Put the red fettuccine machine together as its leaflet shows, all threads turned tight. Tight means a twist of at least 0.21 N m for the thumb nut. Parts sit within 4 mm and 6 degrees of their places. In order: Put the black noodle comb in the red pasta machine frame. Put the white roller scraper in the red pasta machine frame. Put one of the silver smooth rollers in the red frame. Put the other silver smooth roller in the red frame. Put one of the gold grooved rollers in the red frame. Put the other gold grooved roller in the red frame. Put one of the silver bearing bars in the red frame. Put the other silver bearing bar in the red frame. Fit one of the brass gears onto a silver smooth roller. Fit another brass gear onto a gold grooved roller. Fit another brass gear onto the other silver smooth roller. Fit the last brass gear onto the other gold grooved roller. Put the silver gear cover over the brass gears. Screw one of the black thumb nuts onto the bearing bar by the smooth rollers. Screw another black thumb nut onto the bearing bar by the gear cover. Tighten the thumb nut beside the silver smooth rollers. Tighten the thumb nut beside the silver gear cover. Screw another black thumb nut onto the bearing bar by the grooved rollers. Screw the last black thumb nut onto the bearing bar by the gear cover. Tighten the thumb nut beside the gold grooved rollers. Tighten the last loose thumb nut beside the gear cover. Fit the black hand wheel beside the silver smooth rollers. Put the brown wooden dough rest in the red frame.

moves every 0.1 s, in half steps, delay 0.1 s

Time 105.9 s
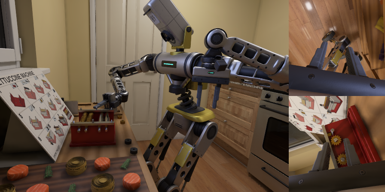C512 R445569453450522417512598519029e451533563 L555541394500600500405500530039e621513383

R536512528572498516500e469450456
R539514525574492514500e468448439
R544516522574488514507
R552514518575482513500
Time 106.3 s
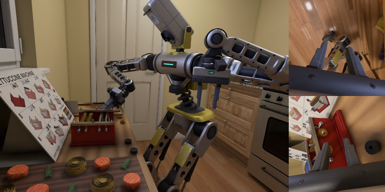C512 R453571459447555435500576565029e445523555 L555541394500600500405500530039e621513383

R562514516574476512500
R571512514572472508500
R578510513565470506500
R581508511556466505500
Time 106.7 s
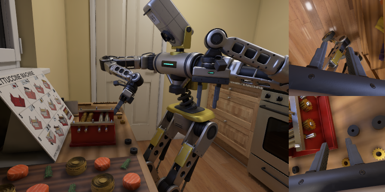C512 R467574463452579462479531593036e441514534 L555541394500600500405500530039e621513383

R569510508547470502500
R542514506534478499500
R518514501522486499500
R506508501510494497500
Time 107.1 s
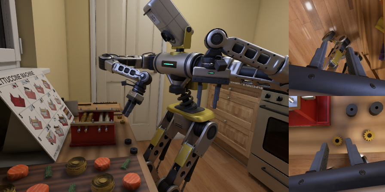C512 R479577465456587479460502592036e444512515 L555541394500600500405500530039e621513383

R502502499
hold
hold
R493514498498500501500
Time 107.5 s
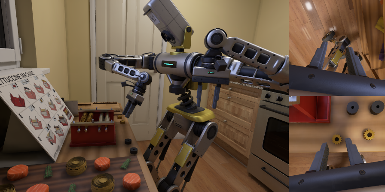C512 R479577465457588481459500591036e444511514 L555541394500600500405500530039e621513383

R487526492
R486530491
R488528494
R490520497
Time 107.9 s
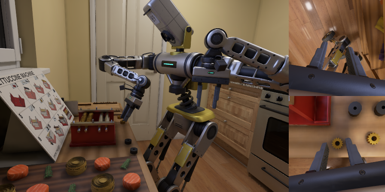C512 R477582463457588481459500591036e444514514 L555541394500600500405500530039e621513383

R493512498
hold
hold
R500500500500500500464
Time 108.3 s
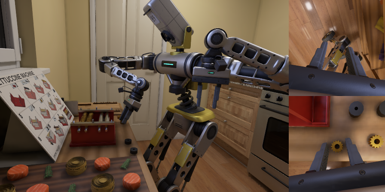C512 R476585463457588481459500591036e444515515 L555541394500600500405500530039e621513383

hold
hold
hold
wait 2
R500484500
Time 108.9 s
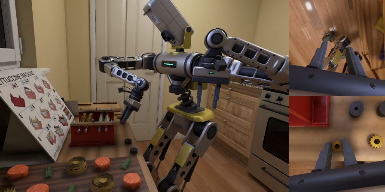C512 R476585463457588481459500591023e444515515 L555541394500600500405500530039e621513383

R500468500
R501454502e497464502
R497452500496502501500
R484470492477512500500
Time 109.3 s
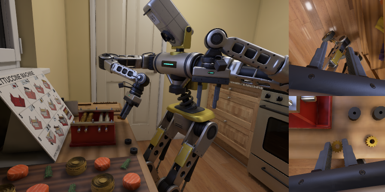C512 R476577463457588480459500591023e444511515 L555541394500600500405500530039e621513383

R468494487454524499500
R453510488439530496500
R447516490431530492500
R452514494428524487500
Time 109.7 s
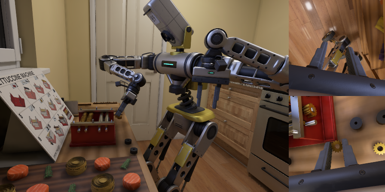C512 R468576461453578459476534591023e442513527 L555541394500600500405500530039e621513383

R461506495427516483500
R468496494427510480500
R472488493427504477500
R478480494428498474500
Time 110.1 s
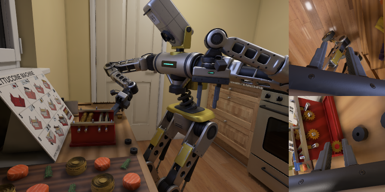C512 R460577459456554428494578562023e445525553 L555541394500600500405500530039e621513383

R484476495431494475500e543528580
R492476493439492476500e534526552
R500478493449490479500e526526531
R502484493462492483500
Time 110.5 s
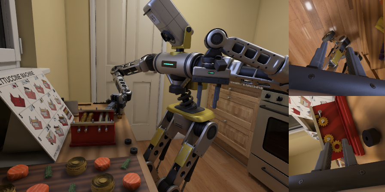C512 R457572458466521408509598519023e453531570 L555541394500600500405500530039e621513383

R504488492475494487500
R502492493487496492500
hold
hold
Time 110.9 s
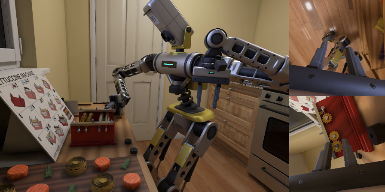C512 R457570456471509405517598504023e456534572 L555541394500600500405500530039e621513383

hold
R503498490497500500500
R503498480
R503500475
R503500475
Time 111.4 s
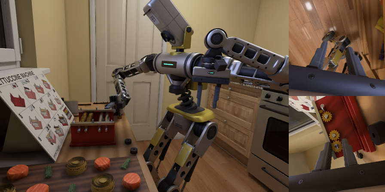C512 R458569454471508404517598503023e455536570 L555541394500600500405500530039e621513383

R505498476
R504498479
R503498488
hold
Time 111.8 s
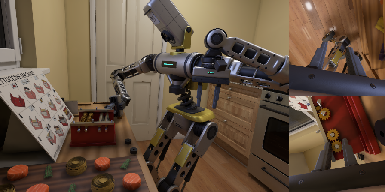C512 R459570449471508405517598503023e454538565 L555541394500600500405500530039e621513383

hold
R500500497500500500510
R500500497500500500506
R500500497
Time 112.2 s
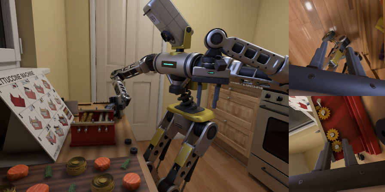C512 R459569449471508405517599503033e453538565 L555541394500600500405500530039e621513383

hold
R501500502
R506500518
R511498534502498503500
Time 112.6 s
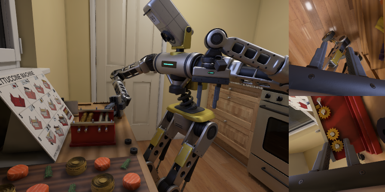C512 R459569449471508405517599503029e454538565 L555541394500600500405500530039e621513383

R513492540515488516500
R512488539529474531500
R513488540536460541500
R513490543534454542500
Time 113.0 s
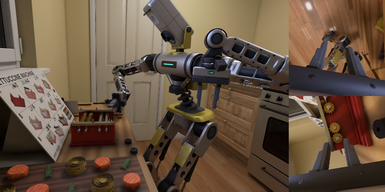C512 R462567458482518403500598518029e455531574 L555541394500600500405500530039e621513383

R509494536525460533500
R508498524515468524500
R506500518510474520500
R506502521510476520500e523508523
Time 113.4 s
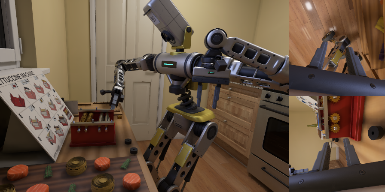C512 R464566465503532405470591530029e459520582 L555541394500600500405500530039e621513383

R505502526512470526507e525508526
R508506537515456539500
R511506544514446552500
R512510549513444560500
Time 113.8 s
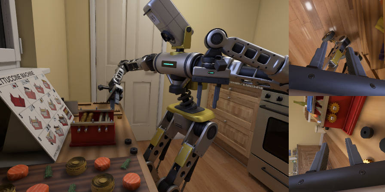C512 R465567471518543412441577525036e463521587 L555541394500600500405500530039e621513383

R510514550512444566500
R509520548512448569500
R508524544512452569500
R507528535514460565500
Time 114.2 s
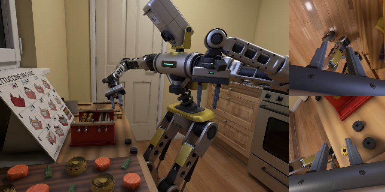C512 R467571482524562426407536500036e466517591 L555541394500600500405500530039e621513383

R507530522511468554500
R506528508509474538500
R506522498508480524500
R504512495
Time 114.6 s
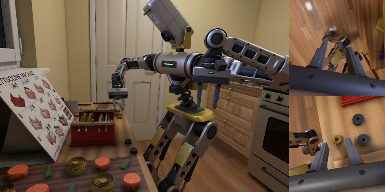C512 R469577486516575436402502478036e466516591 L555541394500600500405500530039e621513383

R502504499501496502500
hold
hold
R503510490
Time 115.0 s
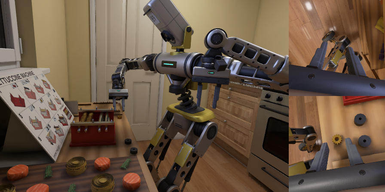C512 R469578486516576437403500475036e465518590 L555541394500600500405500530039e621513383

R505522481
R507528477
R505524481500502500500
R505516486
